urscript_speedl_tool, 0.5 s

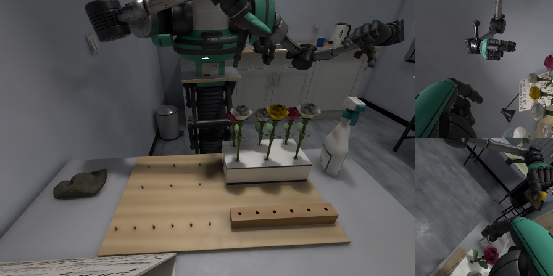R 136 130 637, 1 100 -1, 96 0 29, 93, tips 15 -7 125, 24 101 126, 7 101 125, -10 41 66, -21 39 60. L 451 114 618, -45 45 -77, 83 53 -17, 57, tips 15 2 124, 15 -96 126, 6 -43 74, -10 -40 66, -22 -39 59. Base. Camera 1272, -1 54 84, 100 3 0

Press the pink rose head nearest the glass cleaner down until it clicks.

speedl(in_tool([0.005, -0.008, -0.005, 0.00, 0.00, 0.00]), a=5) # right
rq_move(7) # right
set_thumb([0.000, 0.000, 0.000]) # right
set_index([0.000, 0.000, 0.000]) # right
set_middle([0.000, 0.000, 0.000]) # right
set_ring([0.000, 0.000, 0.000]) # right
set_little([0.000, 0.000, 0.000]) # right
speedl(in_tool([0.000, 0.000, 0.000, 0.00, 0.00, 0.00]), a=5) # left
rq_move(104) # left
set_thumb([0.000, 0.000, 0.000]) # left
set_index([0.000, 0.000, 0.000]) # left
set_middle([0.000, 0.000, 0.000]) # left
set_ring([0.000, 0.000, 0.000]) # left
set_little([0.000, 0.000, 0.000]) # left
set_base([0.000, 0.000, 0.000])
